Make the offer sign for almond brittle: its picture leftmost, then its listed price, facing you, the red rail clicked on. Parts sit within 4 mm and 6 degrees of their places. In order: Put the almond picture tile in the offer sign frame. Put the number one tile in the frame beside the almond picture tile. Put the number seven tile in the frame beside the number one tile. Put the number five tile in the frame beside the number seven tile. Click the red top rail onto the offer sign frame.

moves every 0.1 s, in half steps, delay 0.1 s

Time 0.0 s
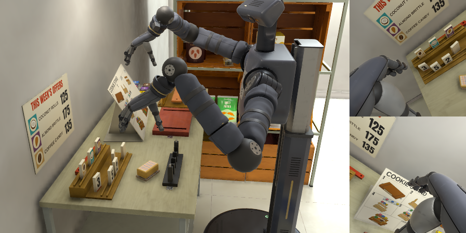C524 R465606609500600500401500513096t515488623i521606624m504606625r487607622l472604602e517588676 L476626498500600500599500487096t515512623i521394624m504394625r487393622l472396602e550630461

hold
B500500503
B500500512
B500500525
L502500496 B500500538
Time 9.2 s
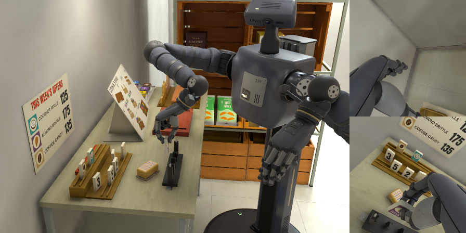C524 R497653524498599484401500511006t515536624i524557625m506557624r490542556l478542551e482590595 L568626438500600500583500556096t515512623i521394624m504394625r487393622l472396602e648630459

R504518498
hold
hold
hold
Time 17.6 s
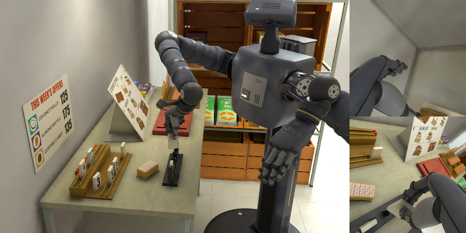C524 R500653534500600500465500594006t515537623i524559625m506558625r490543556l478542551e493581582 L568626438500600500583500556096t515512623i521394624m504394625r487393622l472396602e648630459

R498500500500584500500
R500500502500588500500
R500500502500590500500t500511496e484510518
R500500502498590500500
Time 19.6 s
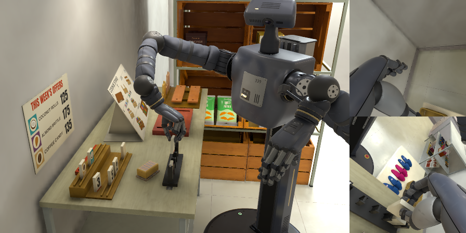C524 R500656534498599484599500489006t515537623i524558625m506558625r490543556l478542551e478586616 L568626438500600500583500556096t515512623i521394624m504394625r487393622l472396602e648630459

R498534500498492494500
R498538500
R498532498
R500524500500498500500
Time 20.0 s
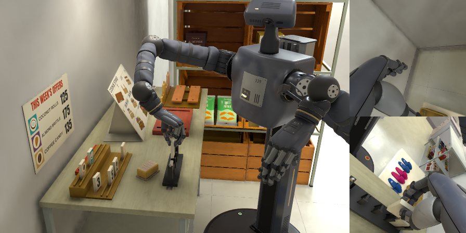C524 R499662534502599483600497493006t515537623i524558625m506558625r490543556l478542551e477591614 L568626438500600500583500556096t515512623i521394624m504394625r487393622l472396602e648630459

R502514500
R500510500
R500508502
R500504504502500500500
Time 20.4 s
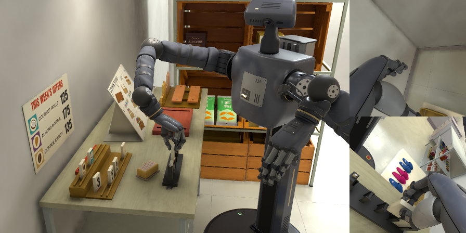C524 R499666534502599483600497493006t515537623i524558625m506558625r490543556l478542551e476593614 L568626438500600500583500556096t515512623i521394624m504394625r487393622l472396602e648630459

R500500502506500500500
R500502496512500498500
R500506492518500498500
R500510490518500498500
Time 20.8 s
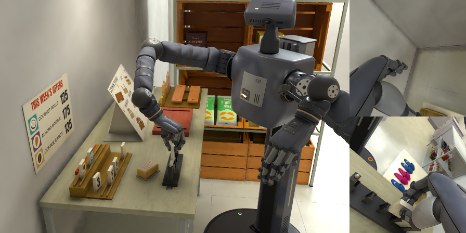C524 R499666534503599490600496493006t515537623i524558625m506558625r490543556l478542551e477593609 L568626438500600500583500556096t515512623i521394624m504394625r487393622l472396602e648630459

R500512490514500500500
R500508494508500500500
hold
hold
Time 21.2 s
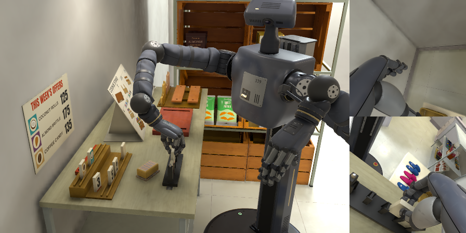C524 R499668532504600499600496493006t515536623i524558625m506558625r490543556l478542551e478594604 L568626438500600500583500556096t515512623i521394624m504394625r487393622l472396602e648630459

Rt500510497
R500502500
R500512500
R500522498
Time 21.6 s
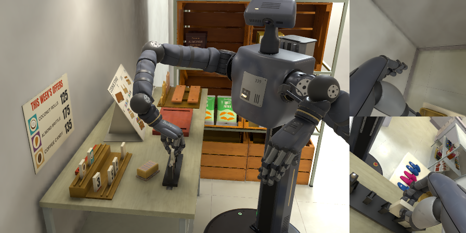C524 R499669532503600498600496493007t515536624i524558625m506557625r490543556l478542551e478594604 L568626438500600500583500556096t515512623i521394624m504394625r487393622l472396602e648630459

R500528498
R500530498
R500522500
R498512500t500508498i499497499m500495498
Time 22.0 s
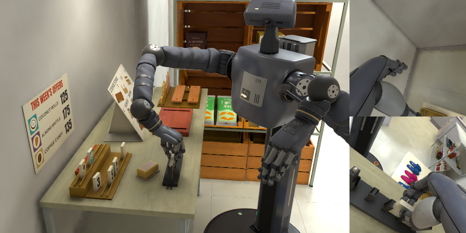C524 R499675532504600499600496493007t515536624i524558625m506557625r490543556l478542551e478598603 L568626438500600500583500556096t515512623i521394624m504394625r487393622l472396602e648630459

Rt500503499i500499499m500498499
R500496500t500499500i500501500m500501500
R500478500t500498500i500502500m500502500
R498458502t500497500i500503500m500503500
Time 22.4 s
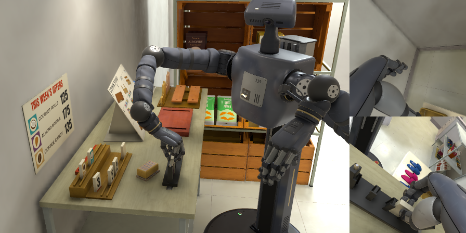C524 R499675532503600498600496493009t515534624i524559625m506559625r490543556l478542551e478597603 L568626438500600500583500556096t515512623i521394624m504394625r487393622l472396602e648630459

R486444508t500496500i500504500m500504500
R470442518502502500500t500495500i500505500m500506500r500498504l500499504
R445462531t500496500l500499503
R423486541500502502500i500502501r500498507l501498505
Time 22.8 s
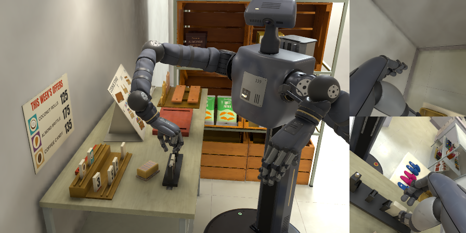C524 R495663535503600499600497492019t514530624i524564625m506564625r490542558l478541553e478592608 L568626438500600500583500556096t515512623i521394624m504394625r487393622l472396602e648630459

R411500547t501498501i500501501l500500503e492504528
R411502547502500502500l500500503e494508520
R413502547502500502500r500500502l500500502e494512516
R413502547r500500502e496512512
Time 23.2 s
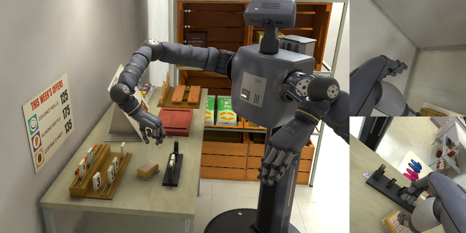C524 R475663545502600499600498492023t515527625i524566625m506566625r490540563l478540557e476594613 L568626438500600500583500556096t515512623i521394624m504394625r487393622l472396602e648630459

R411504547502502502500r500500502l500500501
R413504545502502504500l500500501
R423510541
R437518535l501499501
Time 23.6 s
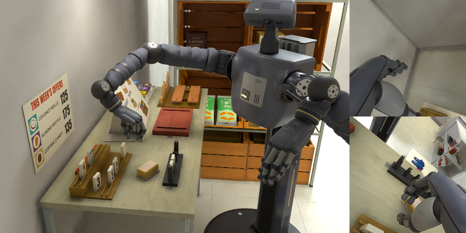C524 R456664555501600500600499490023t515527625i524566625m506566625r490540566l478540558e475598614 L568626438500600500583500556096t515512623i521394624m504394625r487393622l472396602e648630459

R460526523
R482530508
R496520500
R500508500500500502500
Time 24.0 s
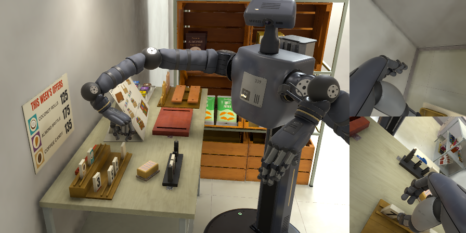C524 R449669559501600500600499490023t515527625i524566625m506566625r490540566l479539559e475603611 L568626438500600500583500556096t515512623i521394624m504394625r487393622l472396602e648630459

hold
hold
R500514500
R500528500500502500500
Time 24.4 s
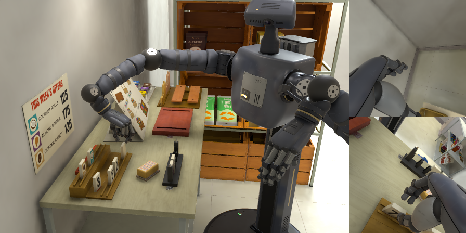C524 R448670559500600500600500490023t515527625i524566625m506566625r490540566l479539559e475603612 L568626438500600500583500556096t515512623i521394624m504394625r487393622l472396602e648630459

R502534500
R500530502t500506500i500495500m500497501
R500520502t500507500m500496501
R500510500t500507500i500494500m500495500
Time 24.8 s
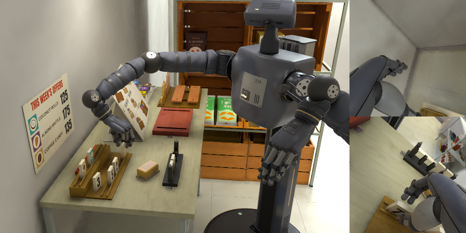C524 R449677559500600500599500489018t515530625i524563626m506564626r490540566l479539559e475607611 L568626438500600500583500556096t515512623i521394624m504394625r487393622l472396602e648630459

Rt500505500i500495500m500494500
Rt500504499i500498499m500497499
Rt500509497i499496498m500496498r500500499l500500499
Rt501513495i499494498m500495497r500500497l500500497
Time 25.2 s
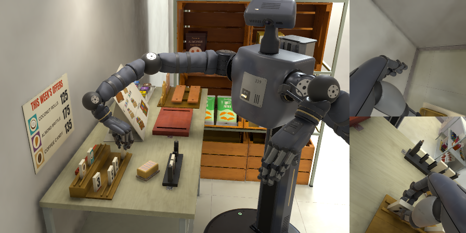C524 R449678559500600500599500489009t515535625i524559625m506559625r490540566l479539559e475607611 L568626438500600500583500556096t515512623i521394624m504394625r487393622l472396602e648630459

Rt501513495i499493498m500494497l501500497
R500496500r500500497
R500476500r500500497l501501498
R502452500l500500498
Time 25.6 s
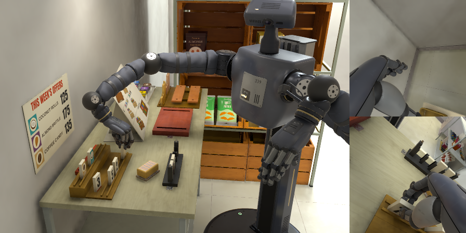C524 R449677559500600500599500489006t515537624i524558625m507559625r491540562l479539556e475606611 L568626438500600500583500556096t515512623i521394624m504394625r487393622l472396602e648630459

R512428498500496500500m499494498r500500497l500500498
R524420494500488500500l500500498e504448506
R542436485500478500500r499500497l500501498
R558462477500470500500
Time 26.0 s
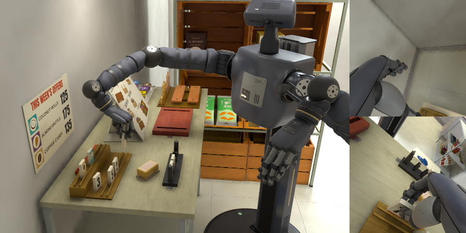C524 R452662558500600500600500496006t515537624i524558625m506559625r491540559l479540553e476596613 L568626438500600500583500556096t515512623i521394624m504394625r487393622l472396602e648630459

R566480475502466500500
R568488477500464500500r500501499l500501499
R568490477500464498500
R568490477500464498500
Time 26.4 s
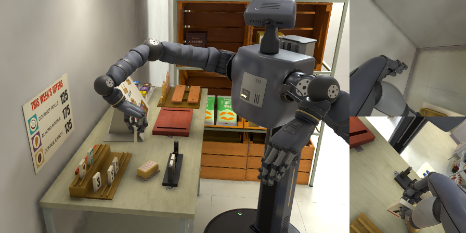C524 R466657553499600500598501522006t515537624i524558625m506559625r490541557l478541552e477591610 L568626438500600500583500556096t515512623i521394624m504394625r487393622l472396602e648630459

R568492477500464500500r500501499l500501499
R568490475500464500500
R568490475500464498500
R568490477500464498500r500502499e515482464
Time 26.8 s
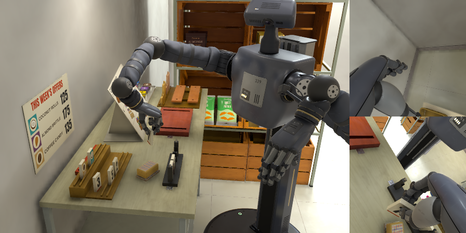C524 R481655548499600500588501548006t515537624i524558625m506559625r490542556l478542551e480588604 L568626438500600500583500556096t515512623i521394624m504394625r487393622l472396602e648630459

R566490477500464500500
R566492477500466500500
R558492479500470500500
R544494485500472500500
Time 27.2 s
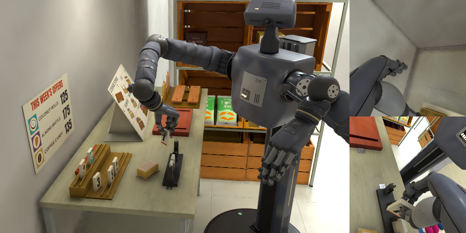C524 R496654543500600500572500569006t515537624i524558625m506559625r490543556l478542551e484585596 L568626438500600500583500556096t515512623i521394624m504394625r487393622l472396602e648630459

R524496492500460498500
R508498498500442498500
R502500500500426500500
R500500500500414500500e520486474
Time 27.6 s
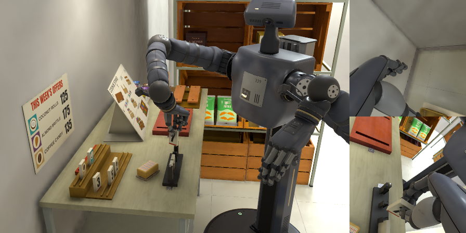C524 R500653541500600500543500590006t515537624i524558625m506559625r490543556l478542551e487585590 L568626438500600500583500556096t515512623i521394624m504394625r487393622l472396602e648630459

R500500500500410500500
R500500500500410502500
R500498502500410502500
R500498502500410500500
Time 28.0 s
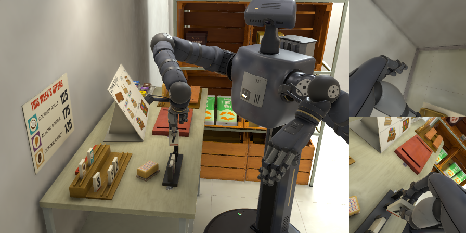C524 R500653541500600500476500597006t515537624i524558625m506559625r490543556l478542551e489581588 L568626438500600500583500556096t515512623i521394624m504394625r487393622l472396602e648630459

R500500500500410500500e502478516
R500500500500410500500
R500500502500410500500
R500498502500414500500
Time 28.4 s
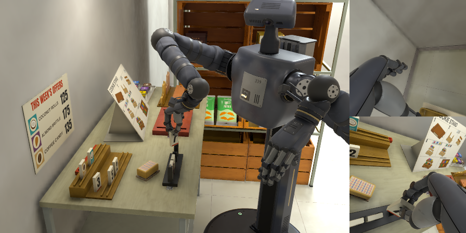C524 R500653541500600500420500560006t515537624i524558625m506559625r490543556l478542551e488577594 L568626438500600500583500556096t515512623i521394624m504394625r487393622l472396602e648630459

R500500502500426500500
R500500500502442500500
R500506498510466498500
R500512496516488498500
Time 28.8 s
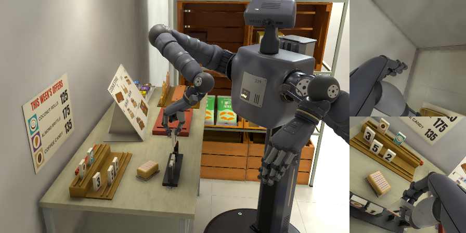C524 R500653541500600501401500513006t515537624i524558625m506559625r490543556l478542551e486576600 L568626438500600500583500556096t515512623i521394624m504394625r487393622l472396602e648630459

R500514496520500498500
R500512496518502498500
R500508498512500500500
R500504502504500500500
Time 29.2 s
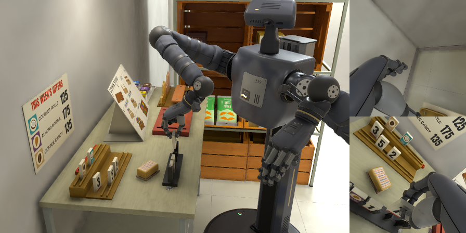C524 R500656541502599515401500511006t515537624i524558625m506559625r490543556l478542551e488578595 L568627438500600500583500556096t515512623i521394624m504394625r487393622l472396602e648630459

hold
hold
R502516500502500508500e508498482
R504532502502500512500
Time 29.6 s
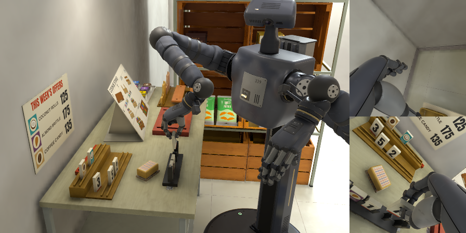C524 R500656541501599515401499511006t515537624i524558625m506559625r490543556l478542551e488578593 L568626438500600500583500556096t515512623i521394624m504394625r487393622l472396602e648630459

R506536500502500510500t502511497i498492498m500493497
R502530500
R498522502
R498516502
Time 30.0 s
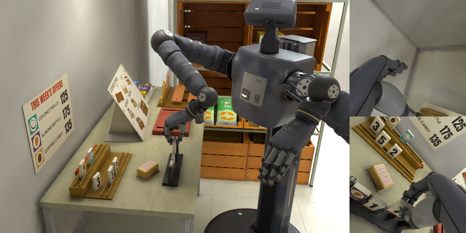C524 R501664541495598517401493511006t516536624i523558625m507558625r490543556l478542551e489581589 L568626438500600500583500556096t515512623i521394624m504394625r487393622l472396602e648630459

R500510500i499494498m499496498
R502506498t501510497i500495498
R500504498496500500500t501509497m499497498
R500502498494500500500i499495498
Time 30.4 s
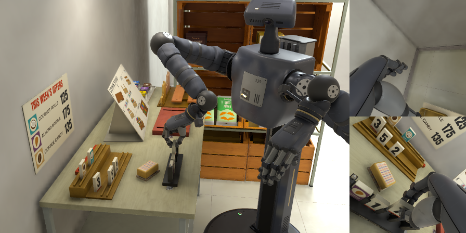C524 R501666541495598517401493511007t516536624i524558625m506558625r490543556l478542551e489582589 L568626438500600500583500556096t515512623i521394624m504394625r487393622l472396602e648630459

R500504504488500500500
R500506508482500502500t501512496i499494497m500496498
R500510512482500502500t501513496
R500512512486500502500
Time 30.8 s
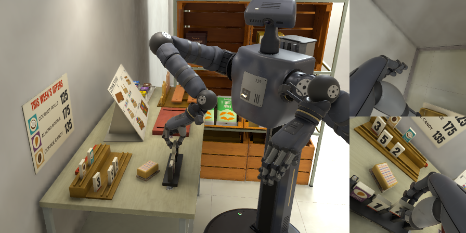C524 R501667541494600506401493512006t515536624i523558625m506558624r490543556l478542551e487582592 L568626438500600500583500556096t515512623i521394624m504394625r487393622l472396602e648630459

R502512510492500500500i499493498m500495499
hold
Ri498492497
hold
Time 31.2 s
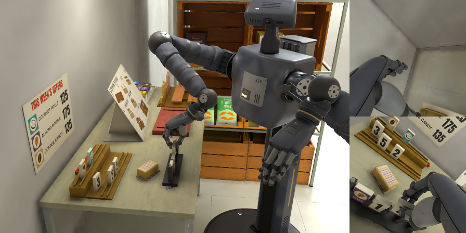C524 R501667542493600501401493512006t516537624i524559625m506558624r490543556l478542551e486582593 L568626438500600500583500556096t515512623i521394624m504394625r487393622l472396602e648630459

R500510506
R500504504
R500500502
R500496500
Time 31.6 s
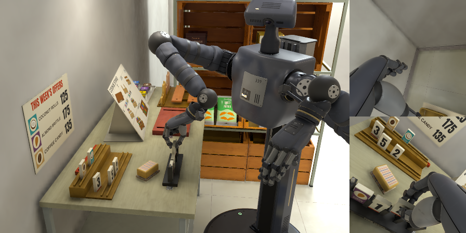C524 R501667542494600501401493512006t516537624i523559625m506558624r490543556l478542551e486582594 L568626438500600500583500556096t515512623i521394624m504394625r487393622l472396602e648630459

R500494500
hold
hold
hold
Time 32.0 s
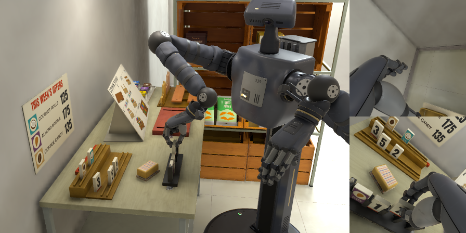C524 R501666542494600501401494512006t516537624i523558625m506558625r490543556l478542551e486581594 L568626438500600500583500556096t515512623i521394624m504394625r487393622l472396602e648630459

R498496498502496494500
R498496496504494490500
R498496496504496492500
R500498494504498496500
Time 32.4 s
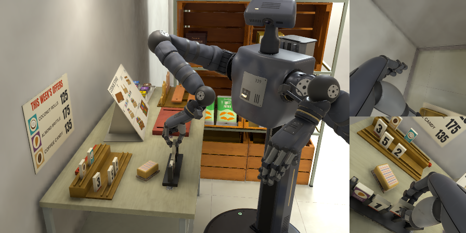C524 R501665542499600504400498509006t516537624i523558625m506558625r490543556l478542551e485581596 L568626438500600500583500556096t515512623i521394624m504394625r487393622l472396602e648630459

R500498492
R500500494
hold
R500500498
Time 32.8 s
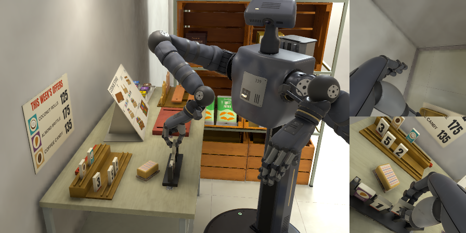C524 R501665541499600505400499509006t516537624i523558625m506558624r490543556l478542551e486581595 L568626438500600500583500556096t515512623i521394624m504394625r487393622l472396602e648630459

hold
hold
R500498504502502502500
R500494506504502502500
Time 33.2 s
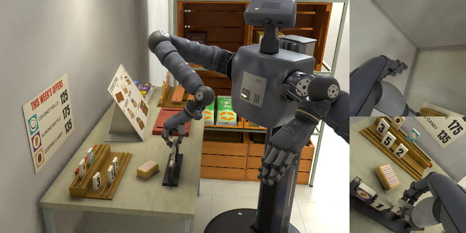C524 R501665541499600506400498509006t516537624i523558625m506558624r490543556l478542551e486581594 L568626438500600500583500556096t515512623i521394624m504394625r487393622l472396602e648630459

R500490504504502502500
R502490500504502502500
hold
R500498500502500500500
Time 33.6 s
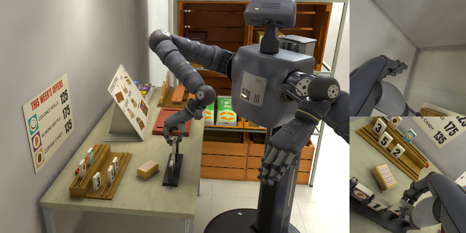C524 R501663541498600508401497510006t516537624i523558625m506558625r490543556l478542551e487580593 L568626438500600500583500556096t515512623i521394624m504394625r487393622l472396602e648630459

hold
hold
R498500500502500496500
R498502500502500492500
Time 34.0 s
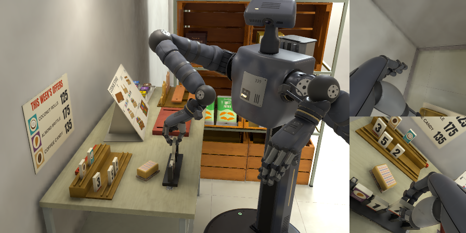C524 R501663541499600509401498510006t516537624i523558625m506558625r490543556l478542551e487580594 L568626438500600500583500556096t515512623i521394624m504394625r487393622l472396602e648630459

R498504500
R500504500t500512496i499493498
R500506500
R500506500
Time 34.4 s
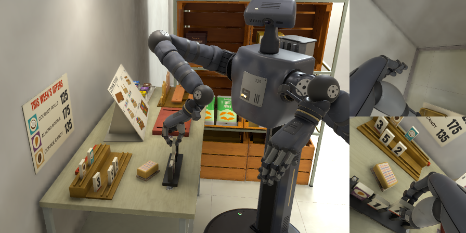C524 R501664541501600510401500510006t515537624i523558625m506558625r490543556l478542551e486581594 L568626438500600500583500556096t515512623i521394624m504394625r487393622l472396602e648630459

R500506500
R500506500
R500506500498500500500
R500504500494500500500
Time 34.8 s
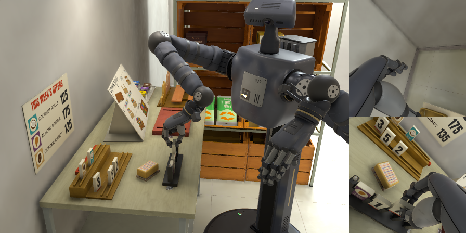C524 R501666541501600509401500510006t515537624i523558625m506558625r490543556l478542551e486582594 L568626438500600500583500556096t515512623i521394624m504394625r487393622l472396602e648630459

R500504504488500500500
R502506508482500502500
R502510512482500502500
R500512512486500502500
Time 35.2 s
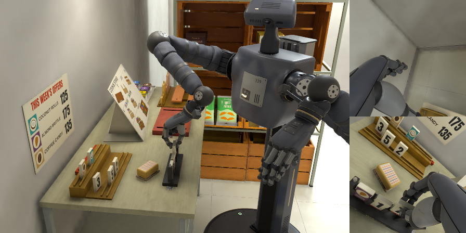C524 R501667542500600498401500510006t515537624i523558625m506558625r490543556l478542551e484583598 L568626438500600500583500556096t515512623i521394624m504394625r487393622l472396602e648630459

R500510506492500500500
R500504502
hold
hold
R500510502
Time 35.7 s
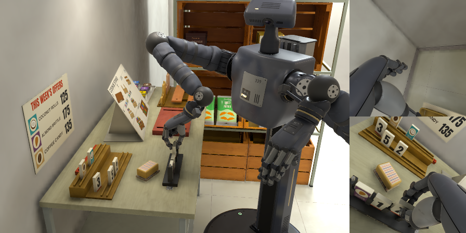C524 R501668543500600494401501510006t515537624i523558625m506558625r490543556l478542551e483583599 L568626438500600500583500556096t515512623i521394624m504394625r487393622l472396602e648630459

R502522502
R502530502
R500530502
R500524502
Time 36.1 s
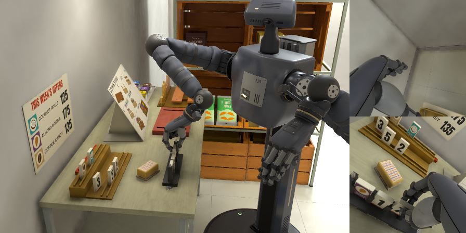C524 R501673543500600495401500510006t515537624i523558625m506558625r490543556l478542551e482587597 L568626438500600500583500556096t515512623i521394624m504394625r487393622l472396602e648630459

R500514500t500509497i499495498m500496498
Rt500503499i500498499m500499499
R502494500t500499500i500501500m500501500e504492498
R502474500t500498500i500502500m500502500e504476508
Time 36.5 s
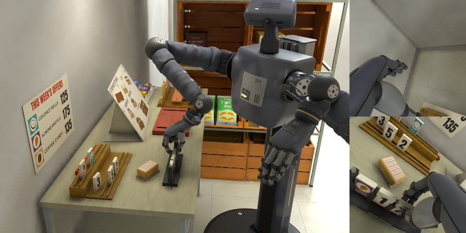C524 R501676543500600495401501510008t515536624i524559625m507559625r490543556l478542551e483588597 L568626438500600500583500556096t515512623i521394624m504394625r487393622l472396602e648630459

R498454498t500497500i500503500m500503500
R480442492t500496500i500504500m500504500
R458444483t500493500i500505500m500505500r500498504l500498504
R431466467502500500500m500504500l500499503
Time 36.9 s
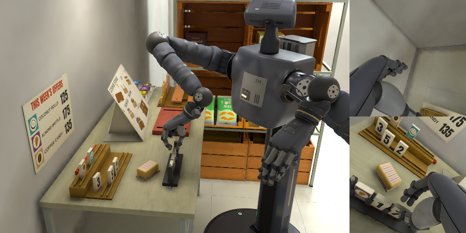C524 R498666542500600494401500510016t515532624i524563625m507563625r490543556l478542551e483581602 L568626438500600500583500556096t515512623i521394624m504394625r487393622l472396602e648630459

R411490455r500498507l501498506
R403502452502500500500i500501500r500500504l501500503
R401502454502500500500r500500504l500500503
R403502454502502502500l500500502
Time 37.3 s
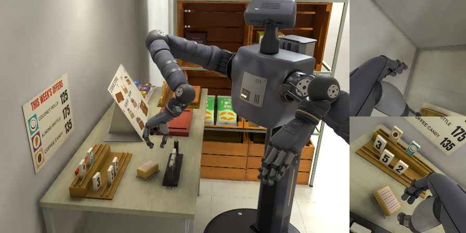C524 R479663532501600496401501510023t515527624i523566625m507566625r490541563l479540557e482584602 L568626438500600500583500556096t515512623i521394624m504394625r487393622l472396602e648630459

R403502454502502502500r500500502
R403502452502500502500
R405504452502500500500r500499501l500500501
R411510455502500500500r500499501
